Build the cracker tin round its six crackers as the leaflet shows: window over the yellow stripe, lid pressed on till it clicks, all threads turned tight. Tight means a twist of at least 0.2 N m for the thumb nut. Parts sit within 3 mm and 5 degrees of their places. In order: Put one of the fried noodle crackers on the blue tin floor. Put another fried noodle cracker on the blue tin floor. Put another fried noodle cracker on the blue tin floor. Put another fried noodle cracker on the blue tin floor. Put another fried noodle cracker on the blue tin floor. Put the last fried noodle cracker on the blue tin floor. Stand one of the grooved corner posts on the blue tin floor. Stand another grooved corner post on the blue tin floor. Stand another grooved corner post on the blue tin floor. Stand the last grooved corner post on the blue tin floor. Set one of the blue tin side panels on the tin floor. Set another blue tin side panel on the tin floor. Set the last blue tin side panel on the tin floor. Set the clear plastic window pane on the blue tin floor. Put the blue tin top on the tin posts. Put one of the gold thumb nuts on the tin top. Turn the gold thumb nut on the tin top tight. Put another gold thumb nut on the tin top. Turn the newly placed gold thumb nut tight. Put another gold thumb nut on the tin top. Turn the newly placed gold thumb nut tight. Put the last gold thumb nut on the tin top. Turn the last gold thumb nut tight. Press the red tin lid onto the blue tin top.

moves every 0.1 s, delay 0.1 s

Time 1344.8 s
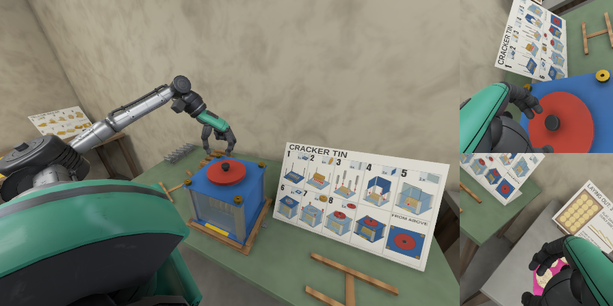C529 R621566202499600501539500592031t515524624i523570625m507570625r490540566l478539559e557519116 L479558372490599501401490500046t515484624i524423625m506422625r490459566l479461559e408534317 E552525

L443475501499500500500
L450478501
L462483501
L477490501
L490495500
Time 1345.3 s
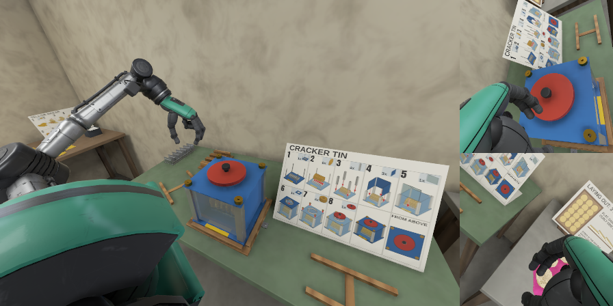C529 R621566202499600501539500592031t515524624i523570625m507570625r490540566l478539559e558519116 L461550373490600500400490500046t515484624i524423625m506422625r490459566l479461559e404534310 E552525

hold
hold
hold
hold
hold
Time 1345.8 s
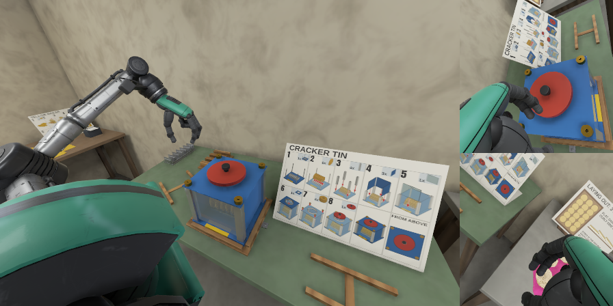C529 R621566202499600501539500592031t515524624i523570625m507570625r490540566l478539559e558519116 L460550373490599500401490500046t515484624i524423625m506422625r490459566l479461559e404534310 E552525

hold
L500500500
hold
hold
hold
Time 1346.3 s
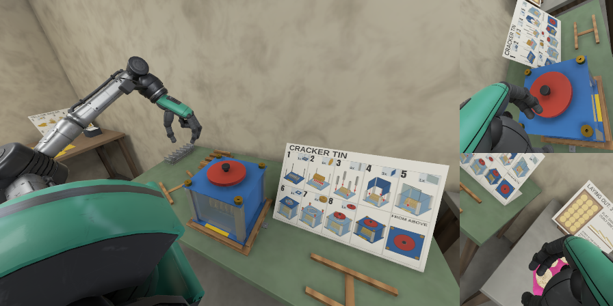C529 R621566202499600501539500592031t515524624i523570625m507570625r490540566l478539559e558519116 L460550373490599500401490500046t515484624i524423625m506422625r490459566l479461559e404534310 E552525

done
